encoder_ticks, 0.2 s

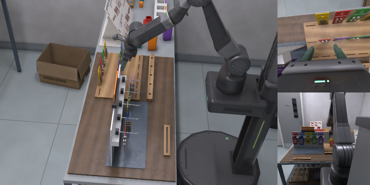R joints -3 42 85 -1 36 3, 638 -36 165, 29 1 -96, 1 -100 0, 68. Torso joints 502. Base. Camera 491 1485 1375, 3 -73 -68, -100 -7 4
2013,2525,3017,2039,2455,2081,68,502,0,0,2048

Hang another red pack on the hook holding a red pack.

2017,2536,3007,2041,2455,2075,68,502,0,0,2048
